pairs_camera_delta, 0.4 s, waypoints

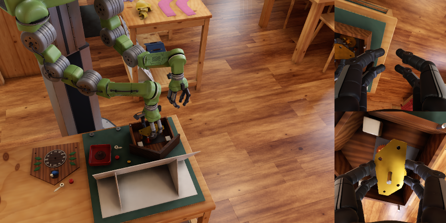R -79 88 1585, -2 73 68, -54 -58 60, 51, tips 19 -34 147, 18 34 146, -18 33 146, -18 -34 146. L 61 -43 1620, 7 81 59, 86 -35 38, 20, tips 18 18 147, 18 -18 147, -18 -18 147, -18 18 146. Base. Camera 1277, 3 -69 -72

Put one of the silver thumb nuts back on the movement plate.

R: position x=+0 y=+2 z=+2 rotation rx=+0.0 ry=-0.4 rz=-0.3 grip=-15 thumb thumb_x=+0 thumb_y=+16 thumb_z=-3 index index_x=+0 index_y=-24 index_z=-7 middle middle_x=+0 middle_y=-24 middle_z=-6 ring ring_x=+0 ring_y=+24 ring_z=-7 | L: position x=+0 y=+0 z=+0 rotation rx=+0.1 ry=+0.1 rz=+0.0 grip=+1 thumb thumb_x=+0 thumb_y=+0 thumb_z=+0 index index_x=+0 index_y=+0 index_z=+0 middle middle_x=+0 middle_y=+0 middle_z=+0 ring ring_x=+0 ring_y=+0 ring_z=+0 | base forward=+0 left=+0 turn_left=+0.0
